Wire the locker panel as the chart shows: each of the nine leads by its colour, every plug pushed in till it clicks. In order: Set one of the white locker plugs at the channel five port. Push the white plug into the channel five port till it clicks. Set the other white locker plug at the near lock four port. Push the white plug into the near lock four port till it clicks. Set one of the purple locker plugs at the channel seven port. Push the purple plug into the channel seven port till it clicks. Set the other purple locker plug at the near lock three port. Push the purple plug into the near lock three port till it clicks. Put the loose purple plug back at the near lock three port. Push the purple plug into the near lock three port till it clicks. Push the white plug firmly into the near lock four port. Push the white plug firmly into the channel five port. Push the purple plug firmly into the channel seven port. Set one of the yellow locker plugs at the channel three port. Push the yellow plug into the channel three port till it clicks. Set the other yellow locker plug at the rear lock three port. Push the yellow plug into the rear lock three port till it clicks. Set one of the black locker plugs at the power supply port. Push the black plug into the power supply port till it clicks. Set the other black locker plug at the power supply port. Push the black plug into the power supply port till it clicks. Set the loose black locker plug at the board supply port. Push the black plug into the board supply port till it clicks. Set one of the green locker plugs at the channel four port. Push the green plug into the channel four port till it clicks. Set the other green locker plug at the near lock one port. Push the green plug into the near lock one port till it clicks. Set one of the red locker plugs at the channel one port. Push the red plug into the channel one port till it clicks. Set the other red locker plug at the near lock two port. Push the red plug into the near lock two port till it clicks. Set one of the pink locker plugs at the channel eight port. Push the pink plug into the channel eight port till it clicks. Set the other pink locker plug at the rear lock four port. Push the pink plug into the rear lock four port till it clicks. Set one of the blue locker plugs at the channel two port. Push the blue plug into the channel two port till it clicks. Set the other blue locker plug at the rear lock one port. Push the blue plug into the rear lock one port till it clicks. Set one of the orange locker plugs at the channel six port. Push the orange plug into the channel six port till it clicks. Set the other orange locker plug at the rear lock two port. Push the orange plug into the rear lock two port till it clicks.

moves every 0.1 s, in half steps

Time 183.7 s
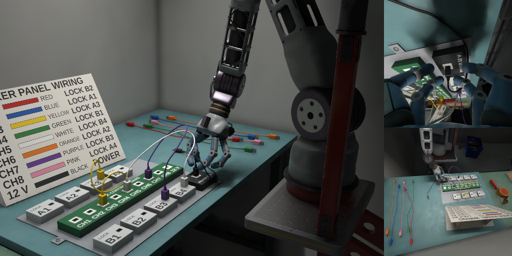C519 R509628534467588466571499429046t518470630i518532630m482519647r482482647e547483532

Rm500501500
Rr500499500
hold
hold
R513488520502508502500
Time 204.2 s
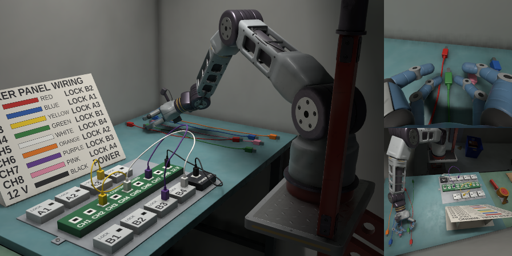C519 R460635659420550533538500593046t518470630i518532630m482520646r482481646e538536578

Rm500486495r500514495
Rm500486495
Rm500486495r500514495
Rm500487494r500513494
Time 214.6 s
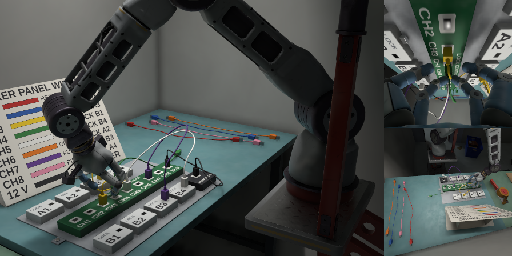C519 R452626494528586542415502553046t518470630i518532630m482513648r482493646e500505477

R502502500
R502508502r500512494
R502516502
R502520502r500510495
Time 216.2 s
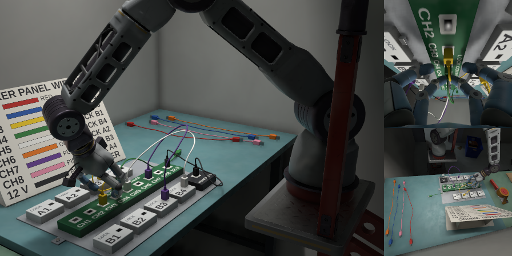C519 R452628494528586543415502553046t518470630i518532630m482510646r482491647e500505477

R501518504r500506497
R503516504r500509495
Rr500512495
R500514502
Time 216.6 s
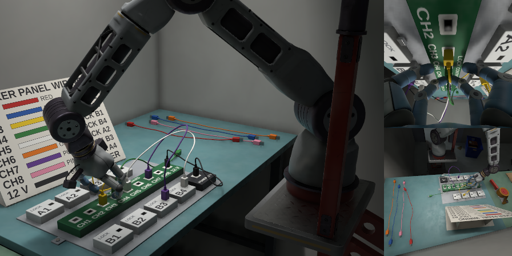C519 R452628495529586543415502553046t518470630i518532630m482510647r482492644e499506477

Rr500509499
Rr500507501
hold
R498506500
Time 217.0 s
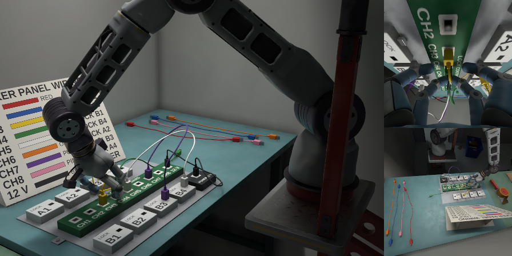C519 R452628494529586543415502553047t518469630i518532630m482511647r482493646e499506477

R498500500
R500500500r500501499
Rm500489496r500502498
Rr500501498
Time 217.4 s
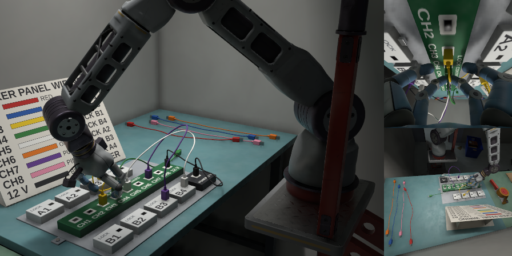C519 R452628494528586543415502553046t518470630i518532630m482510647r482491646e499506477

R500500500m500489496r500504497
Rm500508500r500494499
Rm500506499r500494499
Rm500506499r500494499
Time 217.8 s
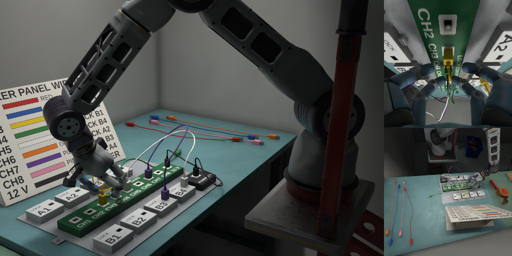C519 R452628494528586543415502553046t518470630i518532630m482513646r482488645e500505477

Rm500507500r500491501
Rr500494501
Rm500504501r500497501
hold
hold
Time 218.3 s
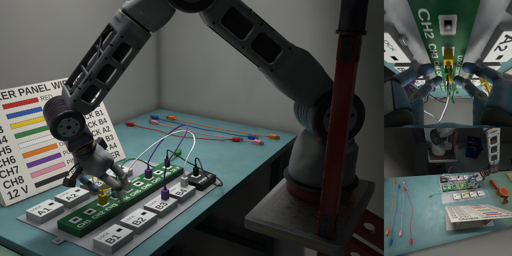C519 R452628494528586542415502553046t518470630i518532630m482520646r482481646e500505477

hold
hold
R495476495499498504500
R490446487499496510500
R490410483498496516500
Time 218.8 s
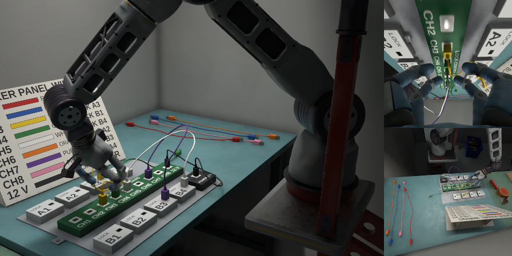C519 R451620493523588542414498551046t518470630i518532630m482519647r482481646e503501477

R490390489495500521500
R497384506484514529500
R502396530474530534500
R511416553465548539500
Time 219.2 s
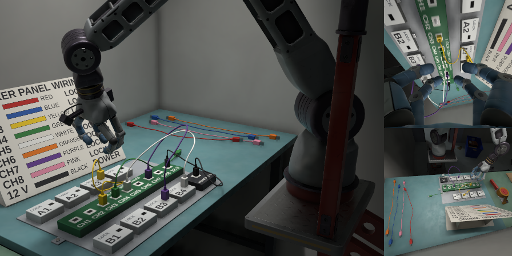C519 R450597495507596527425487565046t518470630i518532630m482519647r482481646e521485482

R519438566457562540500
R525458577455570541500
R527472579457576540500
R531484578461578538500
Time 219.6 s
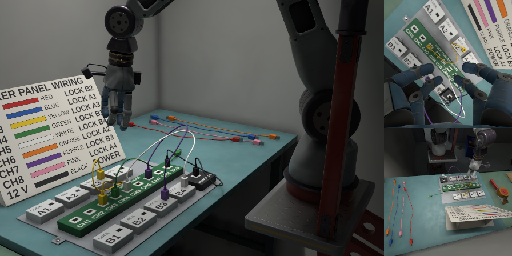C519 R454588511483598498473498596046t518470630i518532630m482519647r482481646e541475495

R533492578465580537500
R535500578473582536500
R539504579481584535500
R544510583499574535500
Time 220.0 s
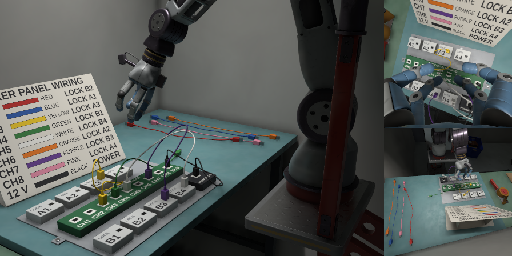C519 R462588529455589500532516593046t518470630i518532630m482519647r482481646e554471499

R548516586517562532500
R548522586532550526500
R546528586539544519500
R542532583534550515500
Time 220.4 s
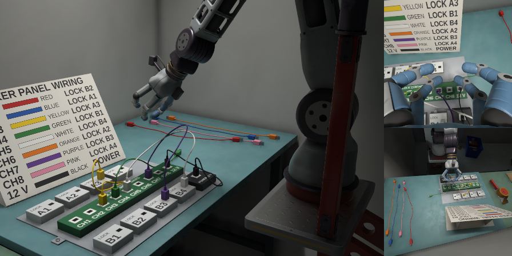C519 R470591546447578533560507580046t518470630i518532630m482519647r482481646e559470499

R539538579526562515500
R534540572520572513500
R527540563516576510500
R522542554515574506500
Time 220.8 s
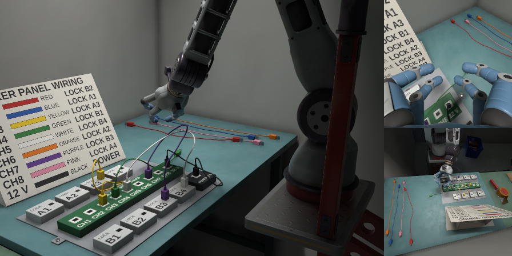C519 R480600565471565570594505535046t518470630i518532630m482519647r482481646e544475503

R517548546514570502500
R512554541516568500500
R509560537516566498500
R504572530515564494500
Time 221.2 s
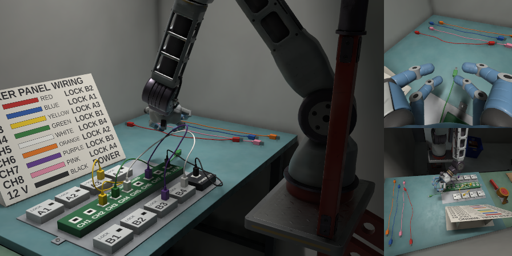C519 R486611575510556582599503485046t518470630i518532630m482519647r482481646e521488509

R501578524513560492500
R500574514509544493500
R499560506505528495500
R496536501
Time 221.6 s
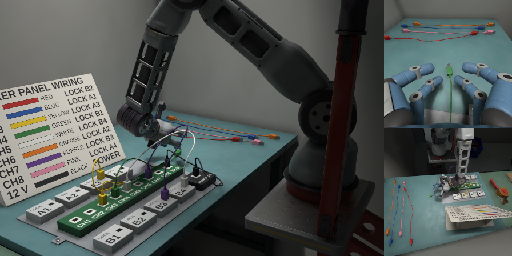C519 R487625577537550578590500457046t518470630i518532630m482519647r482481646e502507515

R498512500502504498500
R500500500500500500500
hold
hold
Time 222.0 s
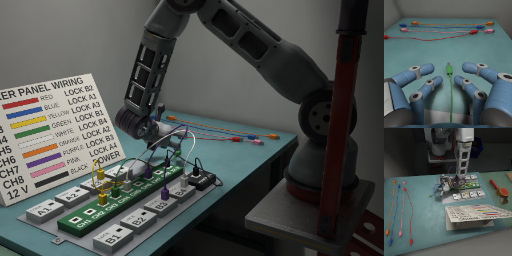C519 R486626577537550578590500457046t518470630i518532630m482519647r482481646e501508515

hold
hold
R498498500
R498498502
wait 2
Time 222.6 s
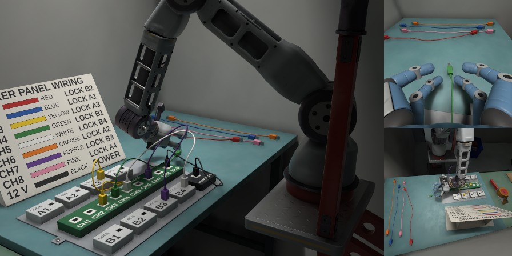C519 R486625577537550578590500457046t518470630i518532630m482519647r482481646e501508515

hold
R509508509500496500500
R517516518500492500500
R523528531500488500500
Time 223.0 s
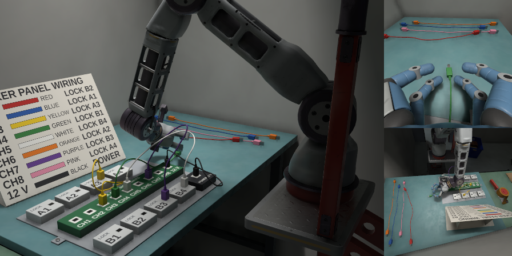C519 R488628580534550580592500461046t518470630i518532630m482519647r482481646e501509517

R525536537500486500500
R521536533
R513528522
R504516512
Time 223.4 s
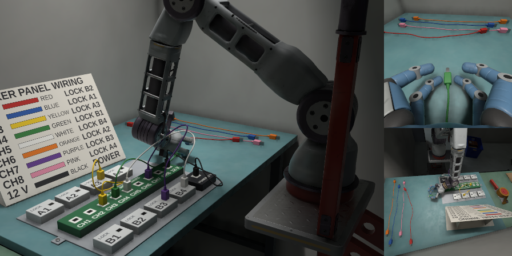C519 R492634586530550581594500465046t518470630i518532630m482519647r482481646e501513523

hold
hold
Rm500495500r500507501
Rm500486495r500514495
hold
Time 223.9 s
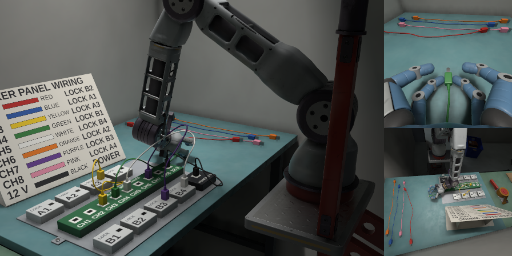C519 R492635587530550581594500465046t518470630i518532630m482515646r482486646e500513524

Rm500487494r500514494
Rm500487494r500513494
Rm500487494
hold
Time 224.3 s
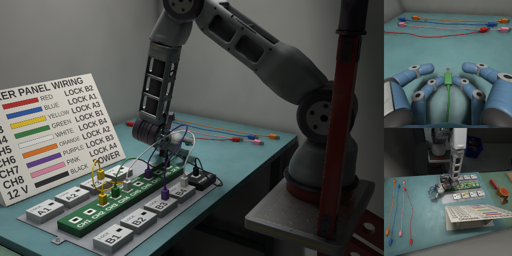C519 R492635587530550581594500465047t518469630i518532630m482514645r482487645e500513524

hold
hold
R497474496502498502500
R495444493503498508500
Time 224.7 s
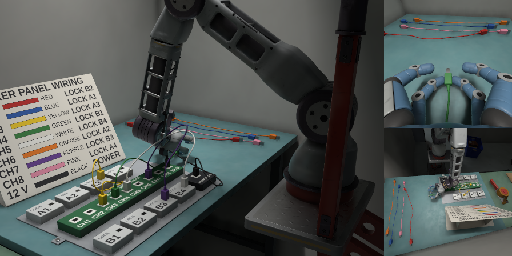C519 R492631586529550582594502466047t518469630i518532630m482514645r482487645e501512523

R492412483501496520500
R486392474496496533500
R480382460494494541500
R477388451490492546500
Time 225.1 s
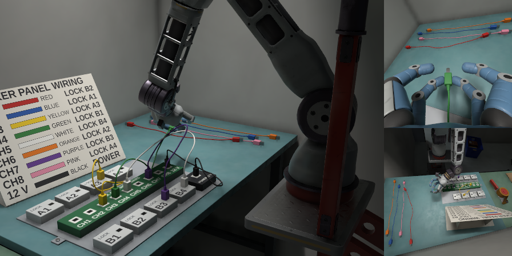C519 R488609579512558581592525469047t518469630i518532630m482514645r482487645e518491514

R473398437487488548500
R469408426483486549500
R466422414478484547500
R467436406474482544500
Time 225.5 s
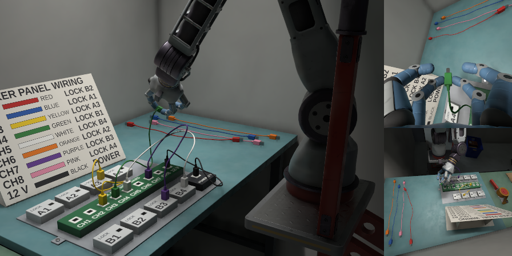C519 R480590562481567572581552473047t518469630i518532630m482514645r482487645e544474500

R466450398471480540500
R465460392469480537500
R466470390464480533500
R468476387462480530500
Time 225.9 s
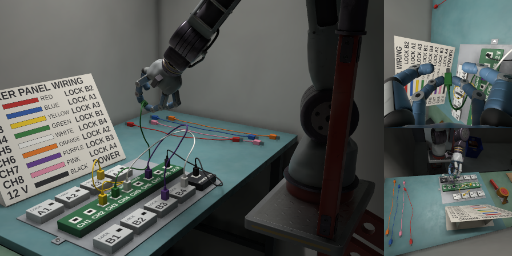C519 R472582538453572550569566469047t518469630i518532630m482514645r482487645e564469492

R470484385461480524500
R474490383458480520500
R476496382458480516500
R478500388459482510500
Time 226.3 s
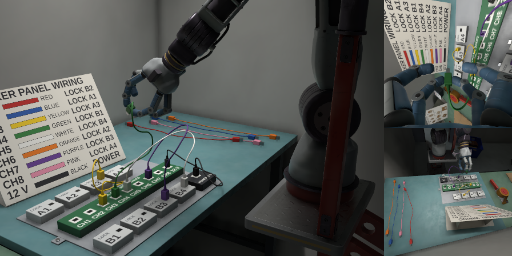C519 R466580512438575521564565459047t518470630i518532630m482514645r482487645e573468489

R484506415468486504500
R491506447480490503500
R494508460486492500500
R495506464486494498500
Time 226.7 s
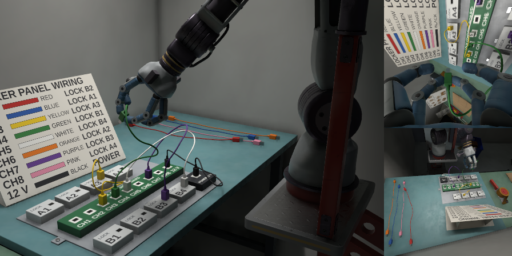C519 R464581499436576505566559454047t518470630i518532630m482514645r482487645e573468489

R495506464486494498500
R495506462486494498500
R493514438479490495500
R491526408470486490500
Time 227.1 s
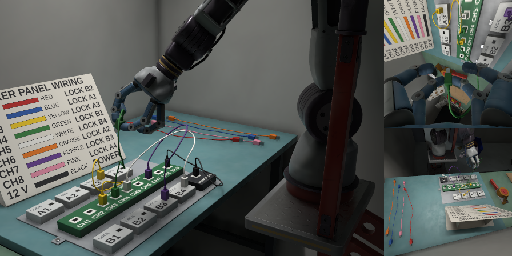C519 R463583487438578491571551451047t518470630i518532630m482514645r482487645e570468489

R492546396466484485500
R494564400465486481500
R497584418468490474500
R501600437471494468500
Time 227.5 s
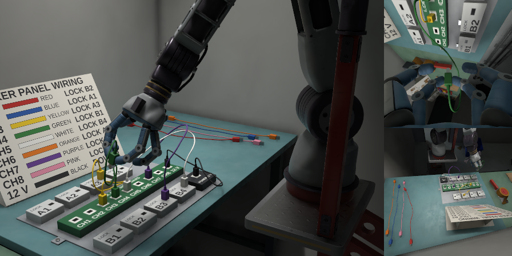C519 R463599467453582467581526448047t518470630i518532630m482514645r482487645e553471488

R504614459477496467500
R509620477486498470500
R507604489492500475500
R505578495498500482500
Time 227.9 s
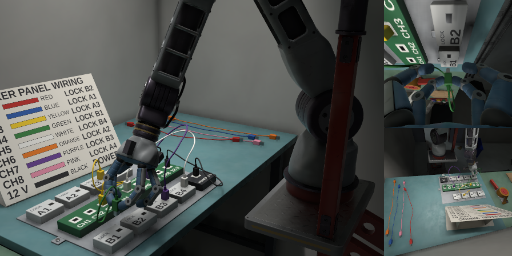C519 R465622462471586459585503447047t518470630i518532630m482514645r482487645e527482488

R502544500
R502518502499500496500
R500502502500500498500
hold
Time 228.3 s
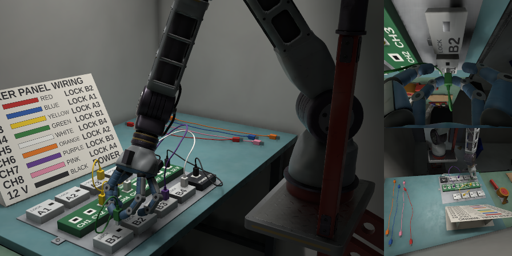C519 R465626462474587459585500447047t518470630i518532630m482514645r482487645e521485488

hold
hold
Rm500489497r500511496
Rm500487494r500513494
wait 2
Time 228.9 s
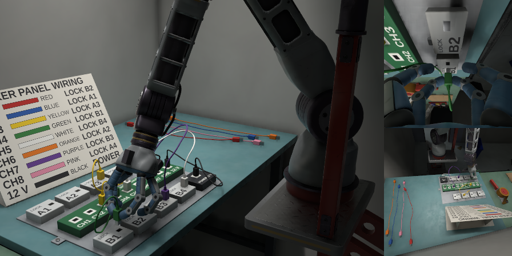C519 R465626462474587459585500447047t518470630i518532630m482514645r482487645e521485488

hold
hold
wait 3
R502506502498502500500
R503512504496504503500
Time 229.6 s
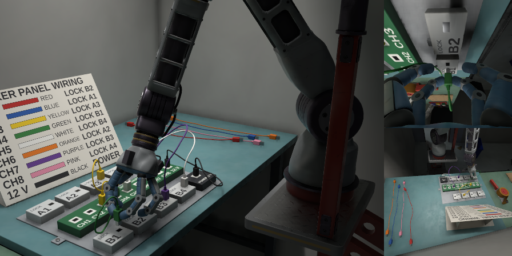C519 R465627462473587458584500446047t518470630i518532630m482514644r482487645e521485488

R503514504
R502516502498500500500
R500518500
R500518500
